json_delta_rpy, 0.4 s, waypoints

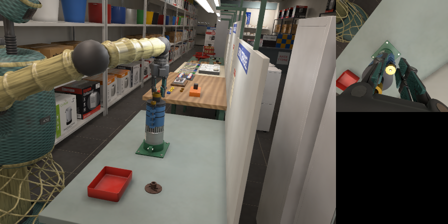R 600 343 1020, 0 0 -100, 80 60 0, 30. Base. Camera 1058 -873 1359, -30 90 -32, 94 33 7

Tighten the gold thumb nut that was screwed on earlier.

{"arm": {"position": {"x": -4.1, "y": -2.5, "z": 0.0}, "rotation": {"roll": -0.1, "pitch": 0.2, "yaw": 16.1}, "grip": 0.13}}
